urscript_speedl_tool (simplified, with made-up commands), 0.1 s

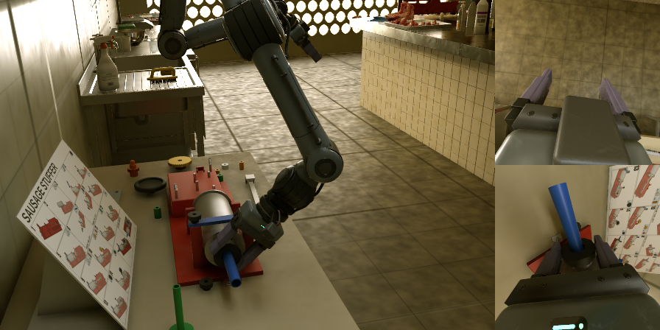R -62 570 926, -69 73 -3, -72 -68 -14, 61. L 218 296 1793, 62 77 18, 17 10 -98, 94. Base. Camera 643, -1 37 93, 100 4 0

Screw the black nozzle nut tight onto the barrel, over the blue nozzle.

right: speedl(in_tool([-0.008, 0.000, -0.019, -0.14, -0.07, 0.01]), a=5)
right: rq_move(54)
left: speedl(in_tool([0.000, 0.000, 0.000, 0.00, 0.00, 0.00]), a=5)
left: rq_move(0)
set_base([0.000, 0.000, 0.00])
